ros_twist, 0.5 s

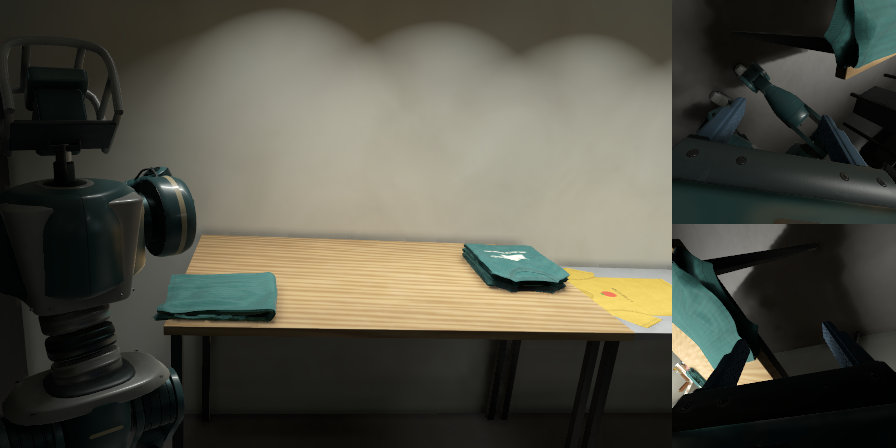R 492 -232 55, -43 -35 -84, 70 46 -55, 93. L 296 -108 49, -43 -36 -83, -69 -46 56, 92. Base. Camera -1127 273 695, 74 -62 -28, -63 -78 7

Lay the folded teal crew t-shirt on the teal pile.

right_twist: {linear: {x: -0.032, y: -0.093, z: -0.024}, angular: {x: -0.32, y: 0.36, z: 0.32}}
right_gripper: {position: 0.096}
left_twist: {linear: {x: -0.033, y: -0.093, z: -0.024}, angular: {x: -0.30, y: 0.36, z: 0.32}}
left_gripper: {position: 0.096}
cmd_vel: {linear: {x: 0.000, y: 0.000}, angular: {z: 0.000}}
